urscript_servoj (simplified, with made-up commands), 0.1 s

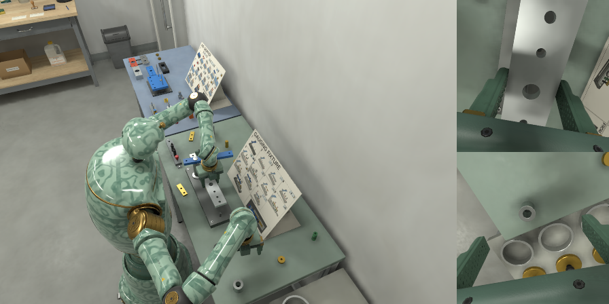R joints 138 78 -109 118 -121 129 -93, 390 -384 211, 0 -1 -100, 100 -6 0, 110. L joints 119 15 -99 116 137 -98 46, 360 22 139, -2 6 -100, 99 14 -1, 56. Torso joints 281. Base. Camera 226 -871 1252, 17 68 -71, 97 -26 -2
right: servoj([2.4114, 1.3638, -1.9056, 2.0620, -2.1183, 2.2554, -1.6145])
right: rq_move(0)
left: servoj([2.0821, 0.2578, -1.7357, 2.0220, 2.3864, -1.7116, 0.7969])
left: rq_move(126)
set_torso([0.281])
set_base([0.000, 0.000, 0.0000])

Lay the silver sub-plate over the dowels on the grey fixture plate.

right: servoj([2.4118, 1.3647, -1.9056, 2.0629, -2.1187, 2.2557, -1.6146])
left: servoj([2.0692, 0.2613, -1.7357, 2.0293, 2.3677, -1.7024, 0.7950])
left: rq_move(149)
set_base([0.000, 0.000, 0.0001])
